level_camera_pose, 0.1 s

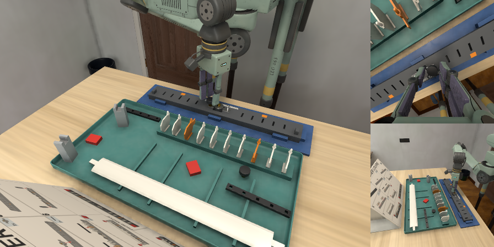R 67 403 569, 0 100 0, -55 0 84, 33. Base. Camera 468, -2 67 74, 100 2 0
R517601392500600500445500584033 B500500500

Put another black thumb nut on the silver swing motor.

R518594388500600500430500571033
